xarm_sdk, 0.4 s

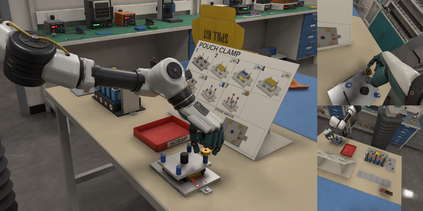R 276 -804 79, 0 0 -100, 12 -99 0, 17, tips 11 25 124, 21 69 126, 7 44 72, -10 40 64, -21 40 58. Base. Camera -400 -1070 514, 79 47 -40, 51 -86 -1
arm.set_servo_cartesian([275.7, -803.9, 79.1, 179.9, -0.1, 6.7])
arm.set_gripper_position(148)
arm.move_thumb(10.8, 24.6, 124.5)
arm.move_index(20.7, 69.0, 125.8)
arm.move_middle(6.8, 43.6, 72.2)
arm.move_ring(-9.8, 40.3, 64.2)
arm.move_little(-20.7, 39.5, 57.6)
base.move(0.0, 0.0, 0.0)

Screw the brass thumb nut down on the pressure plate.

arm.set_servo_cartesian([275.7, -804.1, 78.8, 179.9, -0.1, 6.7])
arm.set_gripper_position(0)
arm.move_thumb(2.9, 37.9, 124.2)
arm.move_index(29.0, 55.4, 124.9)
arm.move_middle(6.8, 44.1, 74.2)
arm.move_ring(-9.8, 40.3, 66.4)
arm.move_little(-20.5, 39.5, 58.9)
